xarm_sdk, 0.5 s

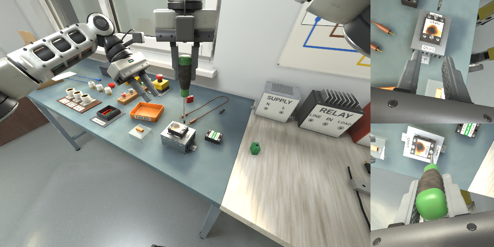R 444 45 268, 0 0 -100, 11 -99 0, 29. L 485 159 179, -22 -59 -78, -93 36 -2, 28. Base. Head 6 42. Camera 123 9 397, 74 8 -67, 11 -99 0
right.set_servo_cartesian([444.0, 45.0, 268.1, -179.9, -0.1, 6.2])
right.set_gripper_position(223)
left.set_servo_cartesian([485.4, 158.7, 178.6, -178.9, -38.7, -111.9])
left.set_gripper_position(218)
base.move(0.0, 0.0, 0.0)
head.move(6.2, 42.0)

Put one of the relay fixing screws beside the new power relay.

right.set_servo_cartesian([440.2, -57.4, 287.9, -179.9, -0.2, 6.1])
right.set_gripper_position(146)
left.set_servo_cartesian([460.3, 92.7, 144.1, -177.7, -9.8, -124.0])
left.set_gripper_position(171)
